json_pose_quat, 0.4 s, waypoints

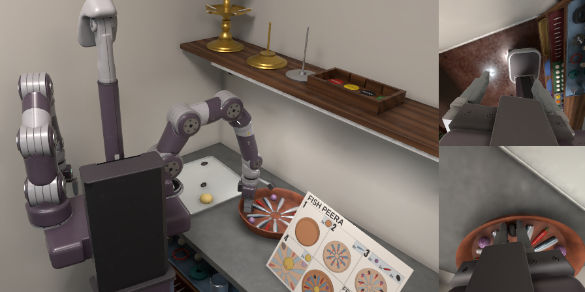R 76 -545 27, 0 1 -100, 76 -65 0, 22. L 293 128 137, -1 0 -100, -26 -97 0, 94. Base. Camera -1173 246 1118, 78 -40 -48, -45 -89 3
{"right": {"position": [0.076, -0.545, 0.027], "rotation": [0.002, -0.907, -0.421, -0.002], "gripper": 0.022}, "left": {"position": [0.293, 0.128, 0.137], "rotation": [0.001, 0.991, -0.132, -0.003], "gripper": 0.094}, "base": [0.000, 0.000, 0.000]}

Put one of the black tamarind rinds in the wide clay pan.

{"right": {"position": [0.076, -0.545, 0.022], "gripper": 0.037}}
